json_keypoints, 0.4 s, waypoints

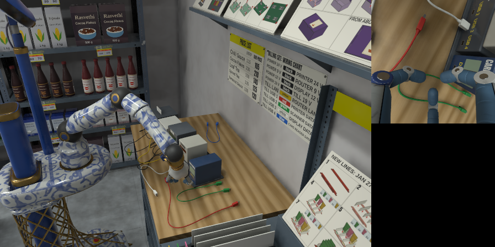R 484 -318 922, 28 38 -88, 96 -16 23, 27, tips 0 -22 133, 18 11 132, -19 11 133. Base. Camera 47 -1327 1790, 37 81 -46, 90 -43 -2
{"arm": {"points": [451.1, -363.3, 1027.6, 461.8, -314.4, 916.0, 507.1, -321.9, 927.0], "thumb": [0.0, -21.7, 132.8], "index": [18.2, 10.7, 132.3], "middle": [-19.3, 10.9, 133.1]}, "base": [0.0, 0.0, 0.000]}

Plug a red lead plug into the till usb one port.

{"arm": {"points": [450.1, -289.5, 1012.1, 437.7, -254.8, 895.5, 482.3, -242.0, 904.1], "thumb": [0.0, -21.7, 132.7], "index": [18.0, 10.2, 132.4], "middle": [-19.8, 10.7, 133.0]}, "base": [-0.1, 0.0, 0.000]}
